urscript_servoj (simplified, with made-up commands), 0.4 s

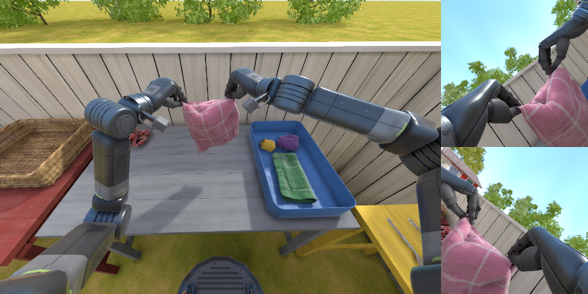R joints 94 43 -81 109 37 -37 58, 574 -30 1152, 54 39 -74, 61 43 67, 0, tips 15 43 124, 21 51 126, 3 50 125, -13 50 122, -28 52 110. L joints 42 17 -10 123 30 -72 8, 545 127 1142, 65 -29 -70, -64 29 -71, 0, tips 16 -44 124, 22 -51 126, 6 -48 126, -12 -47 122, -27 -49 110. Torso joints 291. Base. Head 0 43. Camera 96 0 1384, 70 0 -71, 0 -100 0
right: servoj([1.6335, 0.7425, -1.4099, 1.8996, 0.6434, -0.6422, 1.0143])
right: rq_move(255)
right: set_thumb([0.015, 0.043, 0.124])
right: set_index([0.021, 0.051, 0.126])
right: set_middle([0.003, 0.050, 0.125])
right: set_ring([-0.013, 0.050, 0.122])
right: set_little([-0.028, 0.052, 0.110])
left: servoj([0.7322, 0.2974, -0.1747, 2.1468, 0.5238, -1.2603, 0.1365])
left: rq_move(255)
left: set_thumb([0.016, -0.044, 0.124])
left: set_index([0.022, -0.051, 0.126])
left: set_middle([0.006, -0.048, 0.126])
left: set_ring([-0.012, -0.047, 0.122])
left: set_little([-0.027, -0.049, 0.110])
set_torso([0.291])
set_base([0.000, 0.000, 0.0000])
set_head([-0.0004, 0.7496])

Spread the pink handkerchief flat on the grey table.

right: rq_move(153)
right: set_thumb([0.015, 0.020, 0.125])
right: set_index([0.021, 0.072, 0.125])
right: set_middle([0.004, 0.073, 0.125])
right: set_ring([-0.013, 0.072, 0.122])
right: set_little([-0.027, 0.072, 0.110])
left: servoj([0.7326, 0.2976, -0.1751, 2.1470, 0.5227, -1.2610, 0.1366])
left: set_thumb([0.020, -0.078, 0.105])
left: set_index([0.019, -0.029, 0.116])
left: set_middle([0.005, -0.037, 0.120])
set_base([0.000, 0.000, -0.0001])
